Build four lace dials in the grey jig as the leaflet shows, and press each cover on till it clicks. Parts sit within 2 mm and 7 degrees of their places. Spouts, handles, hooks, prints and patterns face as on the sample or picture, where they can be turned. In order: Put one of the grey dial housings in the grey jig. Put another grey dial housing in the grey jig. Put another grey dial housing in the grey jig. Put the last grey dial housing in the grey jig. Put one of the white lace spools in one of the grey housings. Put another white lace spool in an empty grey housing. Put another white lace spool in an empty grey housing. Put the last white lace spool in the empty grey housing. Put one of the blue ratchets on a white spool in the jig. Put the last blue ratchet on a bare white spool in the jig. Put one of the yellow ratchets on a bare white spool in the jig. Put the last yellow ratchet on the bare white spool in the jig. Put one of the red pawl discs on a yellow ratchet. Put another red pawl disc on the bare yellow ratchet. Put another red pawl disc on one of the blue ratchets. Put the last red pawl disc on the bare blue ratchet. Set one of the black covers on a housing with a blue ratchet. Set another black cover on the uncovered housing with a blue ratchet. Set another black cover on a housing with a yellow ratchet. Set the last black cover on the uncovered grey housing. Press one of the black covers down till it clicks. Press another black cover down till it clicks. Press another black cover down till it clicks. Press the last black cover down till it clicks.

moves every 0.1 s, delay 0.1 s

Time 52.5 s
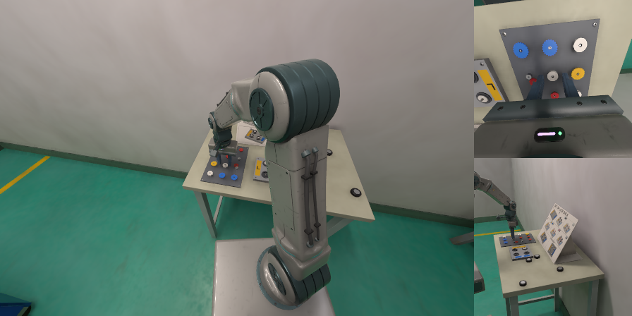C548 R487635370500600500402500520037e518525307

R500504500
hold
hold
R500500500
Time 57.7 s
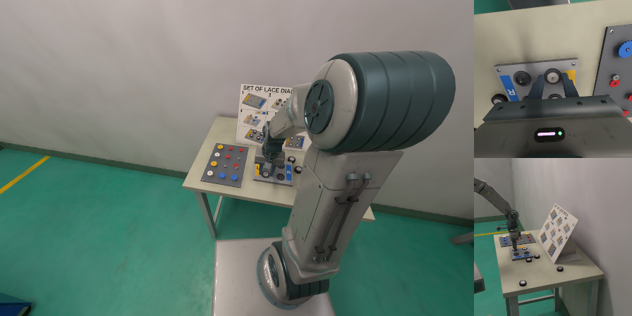C548 R532636357500600500402500520036e534518293

R490486505
R478487512
R465491519
R457495522
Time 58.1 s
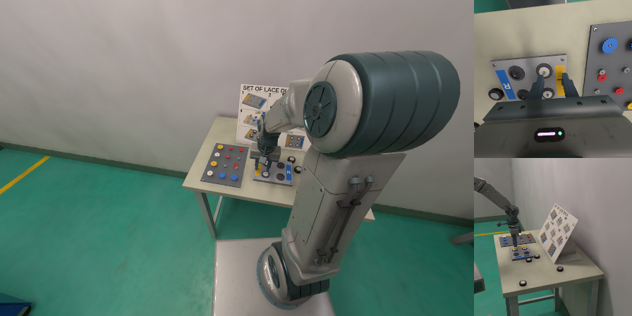C548 R524631362500600500402500520036e532519293

R453499524
R452500525
R452501525
R452501525
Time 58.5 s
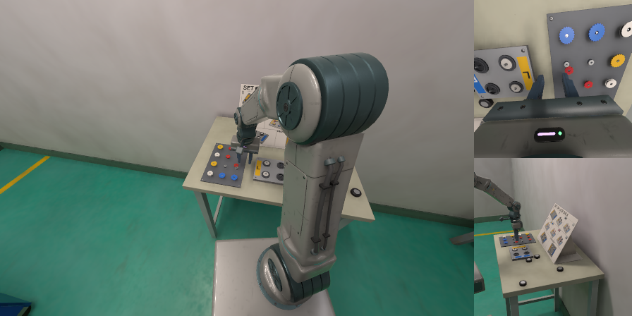C548 R504631372500600500402500520036e525522304

R452501525
R452500525
R456501523
R462503520
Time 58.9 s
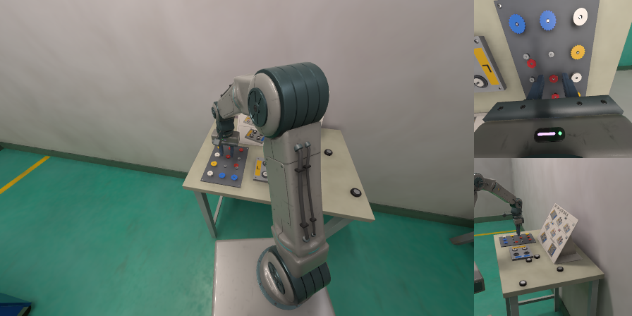C548 R484631382500600500402500520036e516529314

R473507514
R485509508
R494510503
R498509502
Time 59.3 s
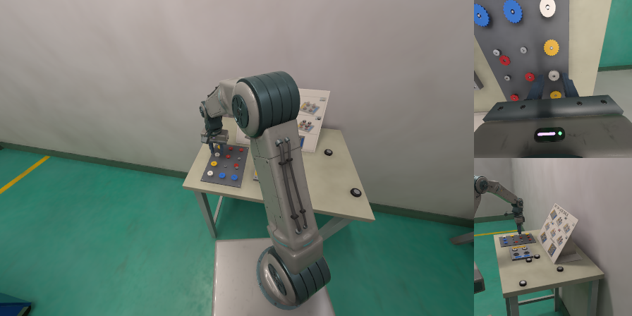C548 R477634387500600500402500520036e512533319

R500507501
R501504500
hold
hold
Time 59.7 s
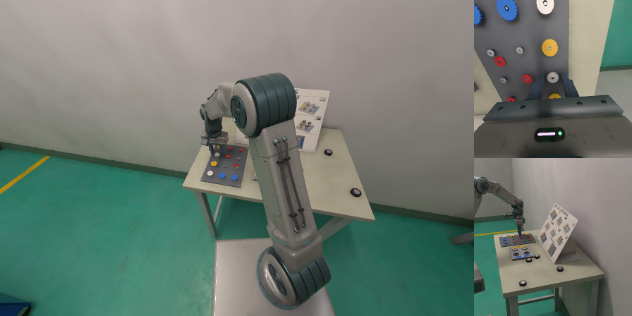C548 R476636387500600500402500520036e511534320

R500500500
hold
hold
hold
R500500500500500500482
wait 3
R501496500
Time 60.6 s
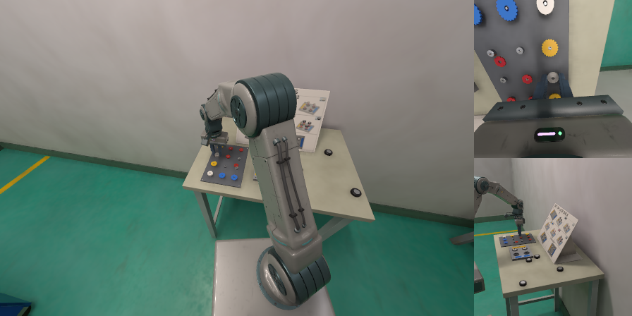C548 R476636387500600500402500520022e511534320

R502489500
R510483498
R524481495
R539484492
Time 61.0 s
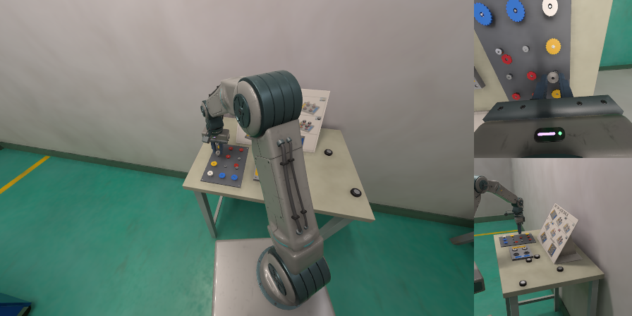C548 R481630386500600500402500520022e515531316

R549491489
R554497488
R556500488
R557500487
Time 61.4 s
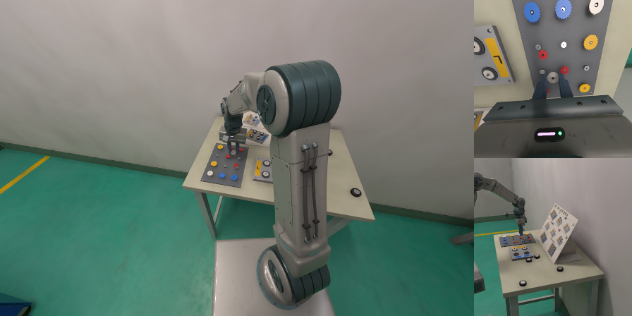C548 R502628381500600500402500520022e524525309

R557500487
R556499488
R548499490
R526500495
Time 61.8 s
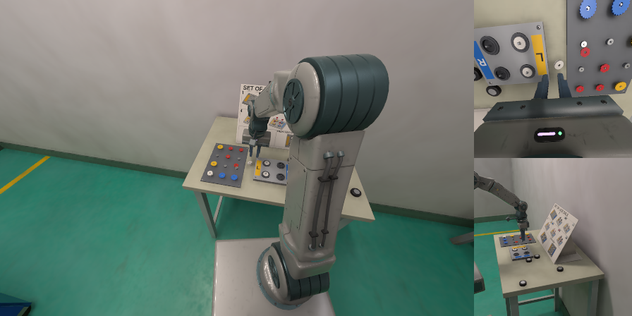C548 R525628376499600500402499520018e531522303

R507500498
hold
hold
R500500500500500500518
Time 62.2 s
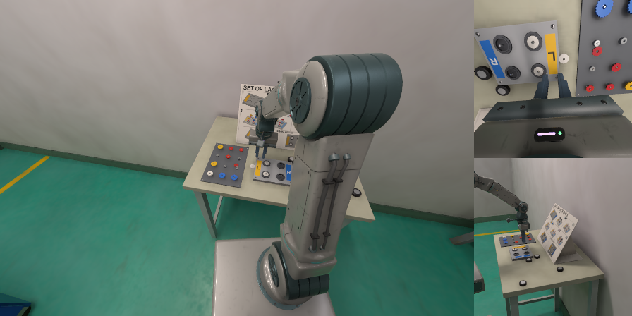C548 R527628375500600500402500520018e532522303

R499500500500503500500
R499500499500506500500
R499500499500509500500
R498501499500513500500
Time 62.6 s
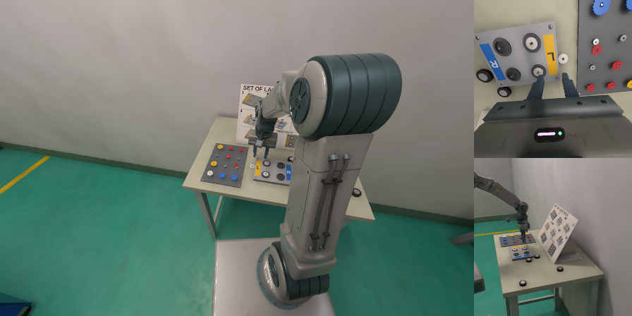C548 R526628375500600500404500527036e532521303

R497501498500516500500
R496501498500518500500
R496501498500519500500
R496501498500519500500
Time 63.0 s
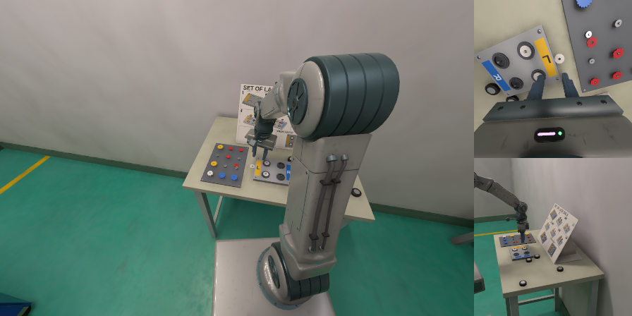C548 R525629374500600500413500550036e530521302

R496501498500519500500
R497501498500519500500
R497501498500519500500
R497501498500519500500
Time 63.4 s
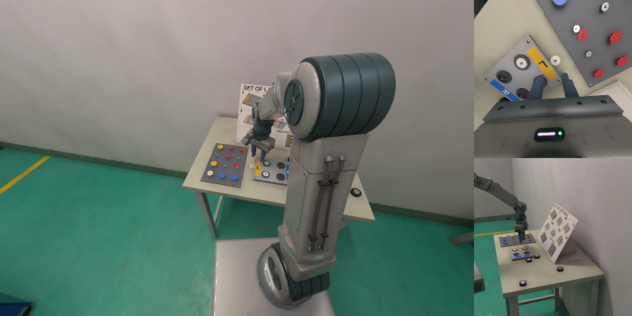C548 R524629374500600500431500572036e529521302

R496500498500519500500
R496501498500519500500
R497501498500519500500
R497501498500519500500
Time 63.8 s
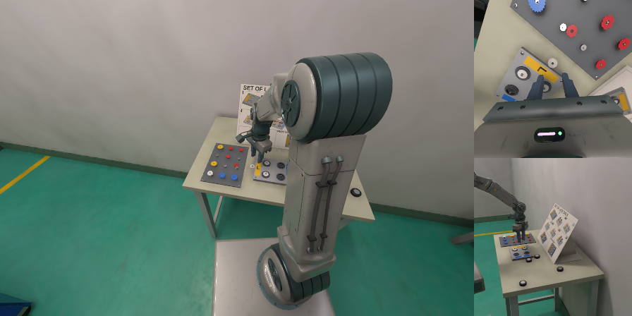C548 R522630373500600500453500588036e528521301

R496501498500518500500
R496502498500518500500
R497502498500518500500
R497502498500517500500
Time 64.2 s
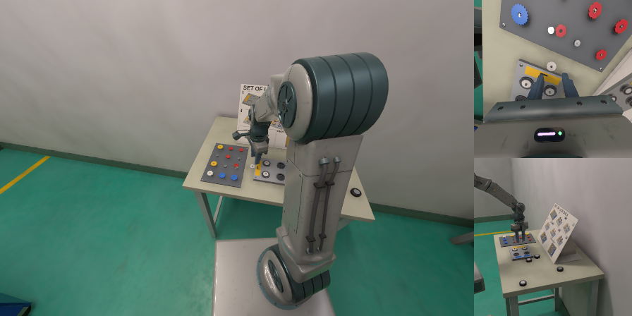C548 R521630372500600500478500598036e527521301

R497502498501517500500
R497502498500516500500
R497502499500515500500
R497503499500514500500
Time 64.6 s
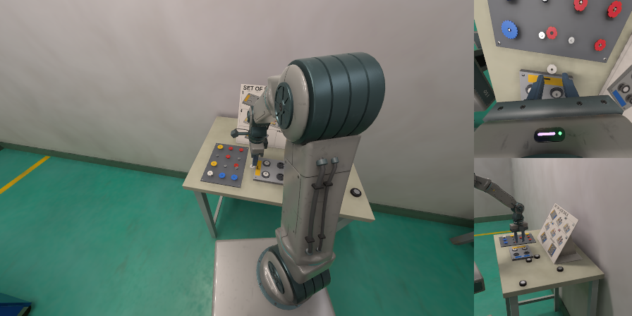C548 R519631371500600500502500600036e526521301

R498503499500513500500
R499503499500511500500
R499504499500508500500
R499504499500505500500
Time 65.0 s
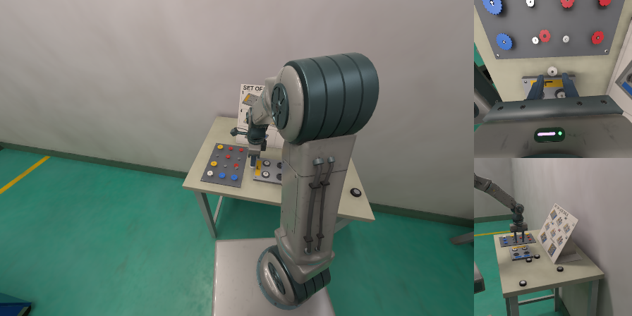C548 R518633371500600500518500598036e525522301

R499504500
R500504500
R500504500
R500503500
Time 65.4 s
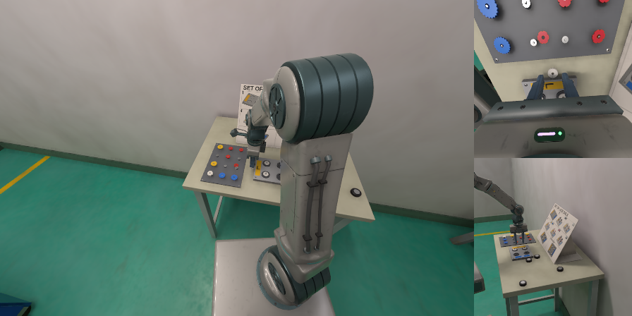C548 R518634371500600500520500598036e524522302

R500502500
hold
hold
R500500500
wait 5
R501503500
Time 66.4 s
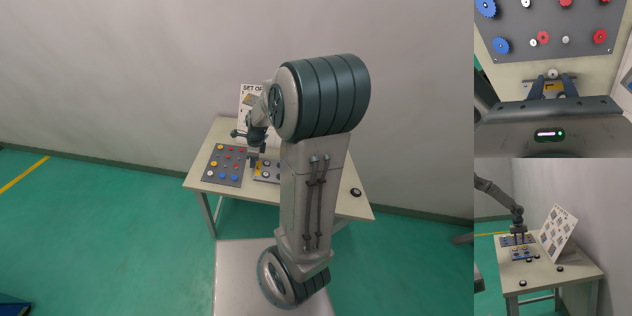C548 R518635371500600500519500598036e524522303

R501506499
R501509499
R500509499
R500508500
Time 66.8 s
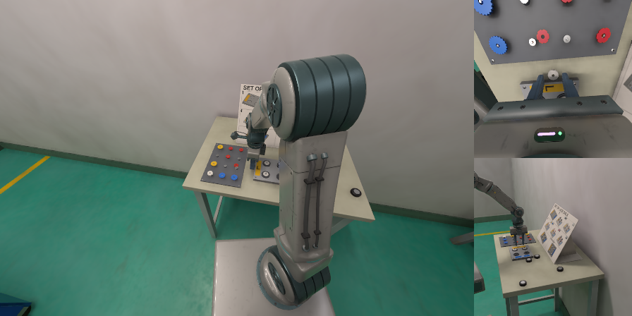C548 R519638371500600500520500598036e524523304

R500507500
R501505500
hold
R500500500
